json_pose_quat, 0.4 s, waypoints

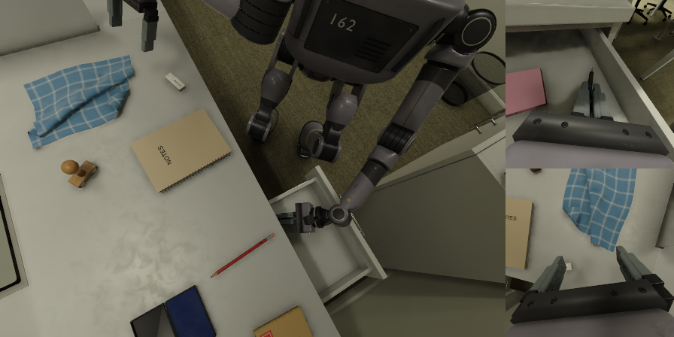R 308 -520 379, 39 -18 -90, -36 -93 3, 94. L 562 4 26, 25 -79 -56, -95 -30 1, 9. Camera 706 -146 848, -34 1 -94, -30 95 12
{"right": {"position": [0.308, -0.520, 0.379], "rotation": [0.054, 0.960, -0.175, 0.213], "gripper": 0.094}, "left": {"position": [0.562, 0.004, 0.026], "rotation": [0.280, 0.714, -0.521, 0.376], "gripper": 0.009}}

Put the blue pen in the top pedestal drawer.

{"left": {"position": [0.562, 0.003, 0.015], "gripper": 0.000}}
